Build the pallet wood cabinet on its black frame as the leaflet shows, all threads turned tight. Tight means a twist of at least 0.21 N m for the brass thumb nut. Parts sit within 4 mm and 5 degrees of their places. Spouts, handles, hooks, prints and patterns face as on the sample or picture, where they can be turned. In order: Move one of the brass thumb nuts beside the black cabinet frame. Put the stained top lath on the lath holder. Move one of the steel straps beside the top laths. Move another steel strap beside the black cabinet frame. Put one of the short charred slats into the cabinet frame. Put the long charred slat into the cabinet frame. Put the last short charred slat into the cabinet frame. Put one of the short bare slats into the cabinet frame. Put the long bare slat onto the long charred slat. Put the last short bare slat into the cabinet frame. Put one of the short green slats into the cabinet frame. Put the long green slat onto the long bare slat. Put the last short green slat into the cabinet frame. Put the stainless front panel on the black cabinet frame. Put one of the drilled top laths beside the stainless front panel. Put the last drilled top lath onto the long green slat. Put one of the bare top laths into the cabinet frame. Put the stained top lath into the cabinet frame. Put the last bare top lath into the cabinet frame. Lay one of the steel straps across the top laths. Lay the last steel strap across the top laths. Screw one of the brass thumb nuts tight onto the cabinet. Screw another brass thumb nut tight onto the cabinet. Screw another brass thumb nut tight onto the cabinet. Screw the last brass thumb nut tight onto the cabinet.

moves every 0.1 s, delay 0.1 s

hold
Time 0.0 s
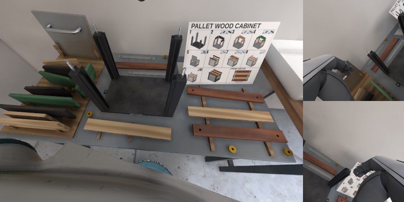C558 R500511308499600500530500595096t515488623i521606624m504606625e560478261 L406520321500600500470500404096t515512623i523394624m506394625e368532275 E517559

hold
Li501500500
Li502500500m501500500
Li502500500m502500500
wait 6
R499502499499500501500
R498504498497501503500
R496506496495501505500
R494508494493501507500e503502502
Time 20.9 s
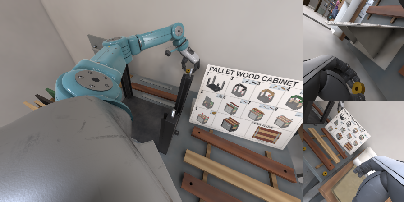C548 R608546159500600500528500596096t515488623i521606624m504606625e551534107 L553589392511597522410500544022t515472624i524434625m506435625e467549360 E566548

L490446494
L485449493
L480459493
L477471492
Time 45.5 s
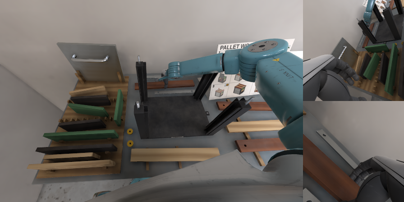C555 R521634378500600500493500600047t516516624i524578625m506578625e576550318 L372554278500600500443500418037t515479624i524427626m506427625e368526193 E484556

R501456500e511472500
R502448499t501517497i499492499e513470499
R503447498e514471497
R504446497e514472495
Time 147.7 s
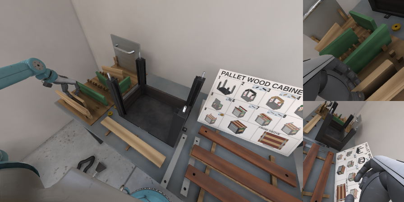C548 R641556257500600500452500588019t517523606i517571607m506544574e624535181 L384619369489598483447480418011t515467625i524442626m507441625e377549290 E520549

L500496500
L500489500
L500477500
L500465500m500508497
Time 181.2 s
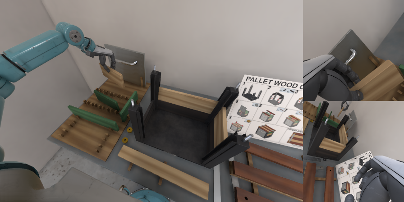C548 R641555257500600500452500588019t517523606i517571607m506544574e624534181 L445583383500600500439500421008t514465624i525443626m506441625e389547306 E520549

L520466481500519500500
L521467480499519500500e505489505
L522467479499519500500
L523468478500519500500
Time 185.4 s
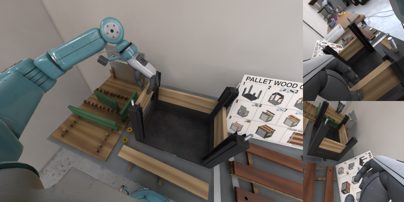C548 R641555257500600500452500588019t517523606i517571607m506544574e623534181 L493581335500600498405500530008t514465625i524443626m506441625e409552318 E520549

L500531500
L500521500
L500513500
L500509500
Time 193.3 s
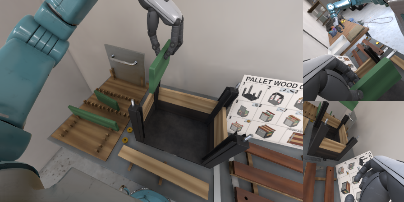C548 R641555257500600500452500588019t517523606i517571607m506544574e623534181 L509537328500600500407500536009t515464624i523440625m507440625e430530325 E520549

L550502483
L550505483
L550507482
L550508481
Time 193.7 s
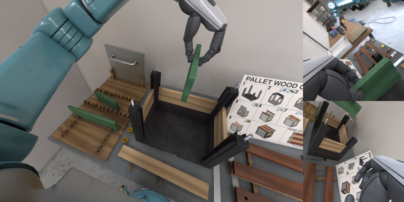C548 R641555257500600500452500588019t517523606i517571607m506544574e623534181 L531538320499600500407500536009t515464624i523440625m507440625e447526325 E520549

L549509482
L549509482e539497489
L549511482e539496486
L547513482e538497484
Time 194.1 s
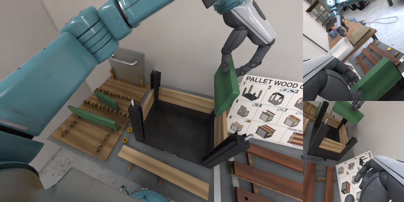C548 R641555256500600500452500588019t517523606i517571607m506544574e623534181 L552542312499600500407500536009t515464624i523440625m507440625e465525321 E520549

L542515484e533496483
L534518487t501483494e524496486
L521519492e513494492
L510518498e502497498
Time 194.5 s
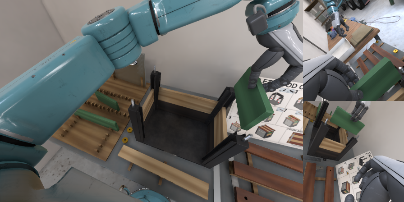C548 R641555257500600500452500588019t517523606i517571607m506544574e623534181 L569550305499600500407499536009t515464624i523440625m507440625e479523314 E520549

L503509500e499496500
L500504500e498498501
Le497499501
hold
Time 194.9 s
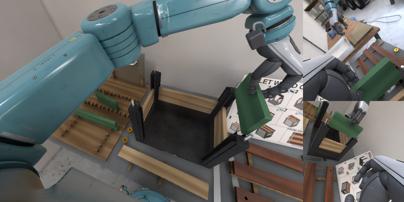C548 R641555257500600500452500588019t517523606i517571607m506544574e623534181 L570554305500600500407500536009t515464624i523440625m507440625e480522313 E520549

hold
hold
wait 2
L499501500499500499500
L497502500499500498500e493499504
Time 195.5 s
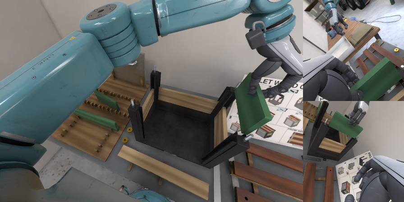C548 R641555257500600500452500588019t517523606i517571607m506544574e623534181 L570553305500600500407500536009t515464624i523440625m507440625e479522313 E520549

L498503501e493495502
L499504501e496497501
L500506500e499501501
L500506500e499502501
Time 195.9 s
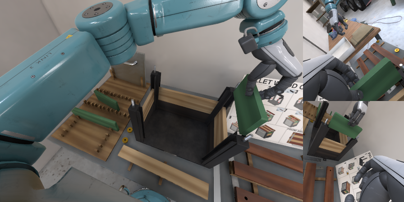C548 R641555257500600500452500588019t517523606i517571607m506544574e623534181 L570555305502600499407502536009t515464624i523440625m507440625e477521315 E520549

L500505500e498502501
hold
hold
hold
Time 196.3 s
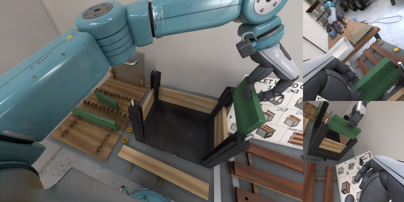C548 R641555256500600500452500588019t517523606i517571607m506544574e623534181 L570557305502600499407502536009t515464624i523440625m507440625e477521315 E520549

hold
L500510500
L500521500
L500531500
L500536500
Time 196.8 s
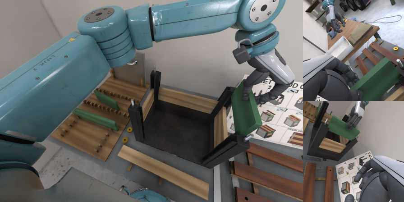C548 R641555256500600500452500588019t517523606i517571607m506544574e623534181 L570561305502600499407502536009t515464624i523440625m507440625e477524315 E520549

L500530500e497513503
L500521500
L500513500
L500509500
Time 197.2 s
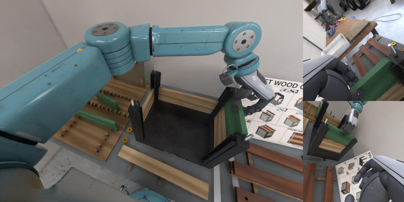C548 R641555257500600500452500588019t517523606i517571607m506544574e623534181 L570574305502600499407502536009t515464624i523440625m507440625e476530317 E520549

L500504500
hold
hold
Lt500492498i500505499m499505498
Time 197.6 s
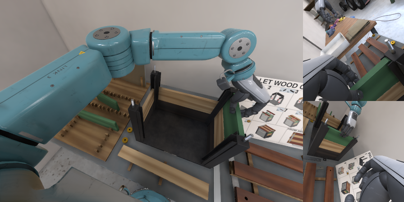C548 R641555257500600500452500588019t517523606i517571607m506544574e623534181 L570576305502600499407502536009t515464624i523440625m507440625e476532317 E520549

L500499500t501500500i500501500m500501500
Lt500501500i500499500m500499500
Lt500501500i499498500m500498500
Lt500501500i500497500m500497500
Lt500502500i500497500m500497500
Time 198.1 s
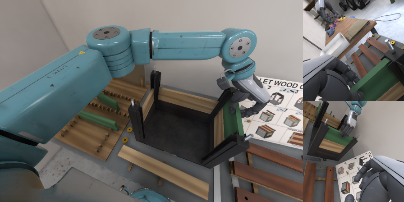C548 R641555257500600500452500588019t517523606i517571607m506544574e623534181 L570576305502600499407502536013t515467625i523439626m507438626e476531317 E520549

Lt500505500i500496500m500496500
hold
Li500499500m500499500
L500499500i500499500m500499500
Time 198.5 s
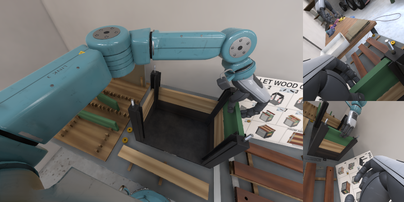C548 R641555257500600500452500588019t517523606i517571607m506544574e623534181 L570576305502600499407502536022t515471625i523435626m507434626e476531317 E520549

L500491500t500502500i500499500m500499500
L498482500500499500500
L491480502500497500500
L481481506500495500500
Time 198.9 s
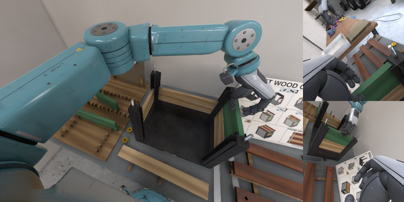C548 R641555257500600500452500588019t517523606i517571607m506544574e623534181 L569571305502600499406502535024t515473625i523434626m507434626e476530317 E520549

L466486510500491500500e463483512
L454492513500487500500
L448498515500485500500
L447503515500485500500
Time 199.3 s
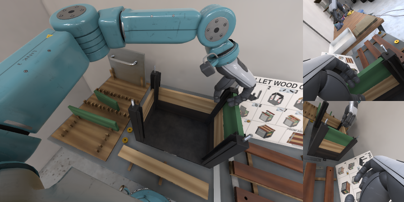C548 R641555257500600500452500588019t517523606i517571607m506544574e624534181 L553566310503600500402502520024t515473625i523434626m507434626e461523322 E520549

L447506515499485501500e444493503
L447508514499485501500e445495499
L447508515500485501500e446498495
L447509515500485501500e447503492
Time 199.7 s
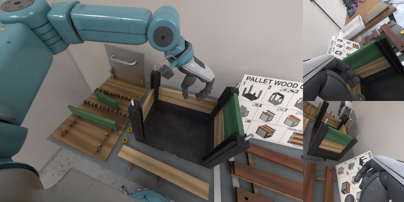C548 R641555256500600500452500588019t517523606i517571607m506544574e623534181 L530568316503600500400503497024t515473625i523434626m507434626e436520324 E520549

L447509515500485501500e449504488
L447511515499485501500e448506484
L447509515500485501500
L447511514500485501500
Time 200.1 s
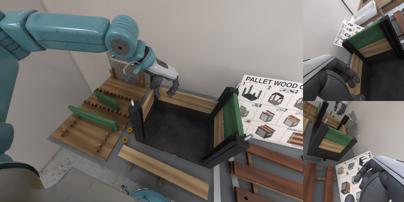C548 R641555257500600500452500588019t517523606i517571607m506544574e623535181 L507573324502600500403502475024t515473625i523434626m507434626e413523319 E520549

L448513515500485501500
L448514515500485501500
L448515513499485501500
L448515512499485501500
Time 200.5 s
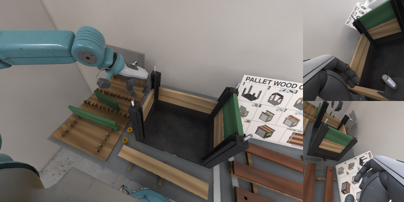C548 R641556257500600500452500588019t517523606i517571607m506544574e623534181 L484579330502600501412502453024t515473625i523434626m507434626e392529309 E520549

L448515512500486501500
L448516511500486501500
L448517509500485501500
L448518507500484501500
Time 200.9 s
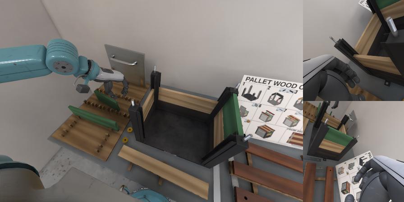C548 R641556257500600500452500588019t517523606i517571607m506544574e624534181 L462586335501600501424501435024t515473625i523434626m507434626e378536293 E520549

L448520504500484501500e481514457
L449523501499484501500e485515458
L451525498499483501500e489514458
L453527495500483501500
